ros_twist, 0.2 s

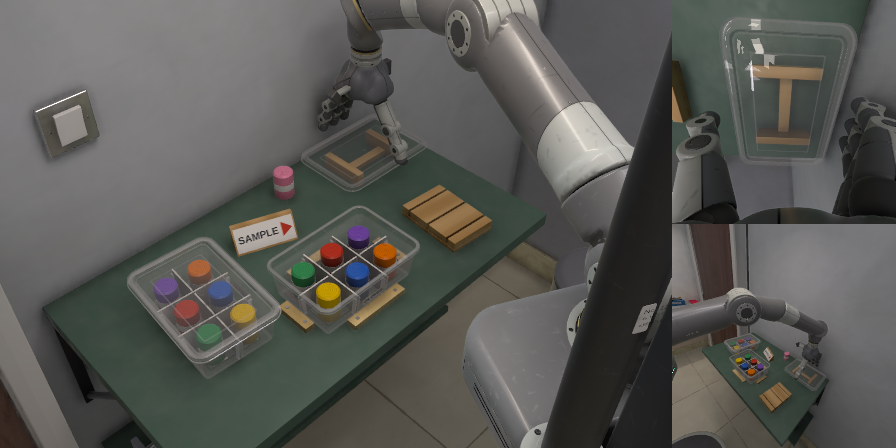R 796 89 69, 0 0 -100, 89 45 0, 152, tips 0 -99 172, 30 96 175, 0 96 175, -30 96 175. Base. Camera -369 475 930, 72 -20 -67, -28 -96 -2

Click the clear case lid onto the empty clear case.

twist: {linear: {x: 0.007, y: 0.006, z: -0.066}, angular: {x: 0.00, y: 0.00, z: 0.00}}
gripper: {position: 0.152}
thumb: {thumb_x: 0.000, thumb_y: 0.000, thumb_z: 0.000}
index: {index_x: 0.000, index_y: 0.000, index_z: 0.000}
middle: {middle_x: 0.000, middle_y: 0.000, middle_z: 0.000}
ring: {ring_x: 0.000, ring_y: 0.000, ring_z: 0.000}
cmd_vel: {linear: {x: 0.000, y: 0.000}, angular: {z: 0.00}}
